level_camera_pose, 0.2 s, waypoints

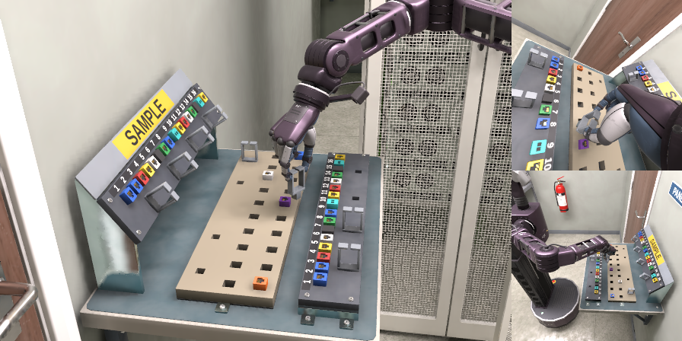R 49 489 902, 0 100 0, -72 0 -70, 18, tips 13 19 104, 13 60 105, 5 37 54, -8 33 49, -18 33 44. Base. Camera 597, -2 47 88, 100 5 0
R512622475500600500428500430018t500500500i500500500m500500500r500500500l500500500 B500500500

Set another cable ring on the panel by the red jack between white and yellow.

R517622477500600500417500444003t500511498i501489497m500500499r500501499l500501499
